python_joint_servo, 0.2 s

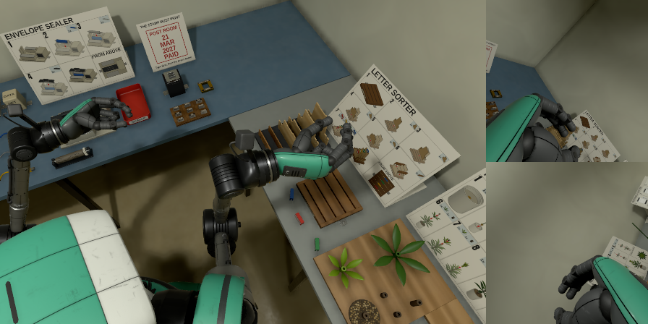R joints 59 -12 -1 135 102 86 -100, 390 -387 588, 86 -52 -2, -52 -86 -1, 19, tips 15 30 124, 24 64 126, 6 64 125, -10 40 66, -21 40 60. L joints 42 37 -4 126 79 -62 81, 461 77 475, -3 -99 -12, -100 3 3, 19, tips 15 -30 124, 23 -64 125, 7 -64 125, -10 -40 66, -22 -39 59. Torso joints 244. Base. Camera 42 -255 1058, 48 6 -87, 9 -100 -2
right.servo_j([1.036, -0.215, -0.024, 2.362, 1.779, 1.508, -1.741])
right.gripper.move(0.019)
right.move_thumb(0.015, 0.030, 0.124)
right.move_index(0.024, 0.064, 0.126)
right.move_middle(0.006, 0.064, 0.125)
right.move_ring(-0.010, 0.040, 0.066)
right.move_little(-0.021, 0.040, 0.060)
left.servo_j([0.732, 0.643, -0.076, 2.206, 1.387, -1.086, 1.411])
left.gripper.move(0.019)
left.move_thumb(0.015, -0.030, 0.124)
left.move_index(0.023, -0.064, 0.125)
left.move_middle(0.007, -0.064, 0.125)
left.move_ring(-0.010, -0.040, 0.066)
left.move_little(-0.022, -0.039, 0.059)
torso.move(0.244)
base.move(0.000, 0.000, 0.000)

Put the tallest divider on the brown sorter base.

right.servo_j([1.038, -0.214, -0.020, 2.360, 1.781, 1.507, -1.741])
right.gripper.move(0.018)
right.move_index(0.023, 0.064, 0.125)
right.move_middle(0.006, 0.063, 0.125)
right.move_little(-0.021, 0.039, 0.059)
left.servo_j([0.735, 0.643, -0.078, 2.206, 1.385, -1.086, 1.413])
left.gripper.move(0.018)
left.move_middle(0.006, -0.063, 0.125)
base.move(0.034, 0.021, -0.114)
